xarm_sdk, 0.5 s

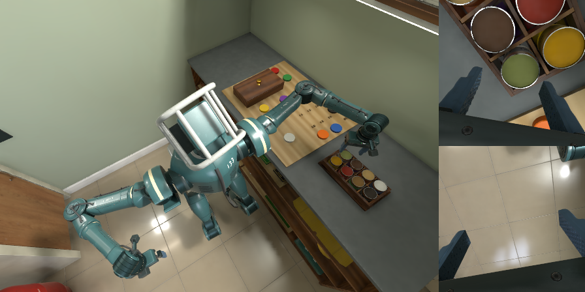R 230 -405 33, -1 -1 -100, 0 100 -1, 110. L 294 607 88, 2 1 -100, -71 -71 -2, 72. Base. Camera 416 -84 947, -48 19 -86, 50 86 -10
right.set_servo_cartesian([230.1, -404.7, 32.6, -179.4, -0.5, -179.9])
right.set_gripper_position(850)
left.set_servo_cartesian([294.4, 607.1, 87.8, -178.8, -0.1, -45.1])
left.set_gripper_position(554)
base.move(0.0, 0.0, 0.0)

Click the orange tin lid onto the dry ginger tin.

right.set_servo_cartesian([230.2, -404.7, 32.8, -179.4, -0.5, -179.9])
left.set_servo_cartesian([156.3, 617.7, 80.0, -179.1, -0.4, -45.0])
base.move(-0.2, 0.0, 0.0)
